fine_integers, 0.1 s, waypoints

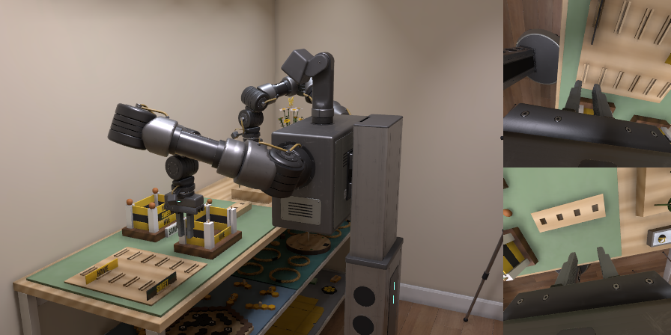R 455 -335 190, 0 0 -100, -1 -100 0, 37. L 400 208 138, 0 -1 -100, 100 -1 0, 21. Base. Camera -464 1445 727, 44 -86 -25, -89 -45 -2
45506,-33458,19001,31408,-80,15,3749,40005,20831,13821,22239,22084,-87,2088,0,0,0

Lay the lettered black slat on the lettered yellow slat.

45486,-33484,19044,31407,105,28,3749,39875,24808,12176,22284,22131,15,2088,-4,0,4
